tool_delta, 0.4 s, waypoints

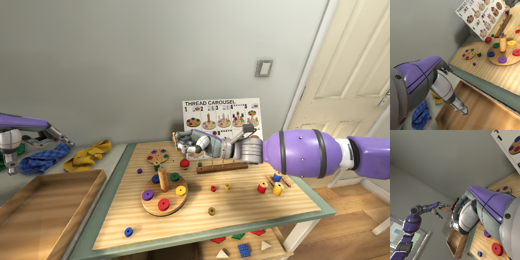R -58 207 292, -85 -7 -52, -52 0 85, 0, tips 18 38 106, 19 53 107, 7 45 64, -10 42 57. L -404 228 277, 0 100 0, -36 0 -93, 72, tips 15 12 123, 15 -105 124, 6 -44 74, -10 -40 66. Base. Head -8 29. Camera 461, 0 48 88, 100 0 0

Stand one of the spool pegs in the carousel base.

R505499505515511502500t500502499i501497498r500499501 L500500500500500500499t500499500i500500500m500500500r500500500 B500500500
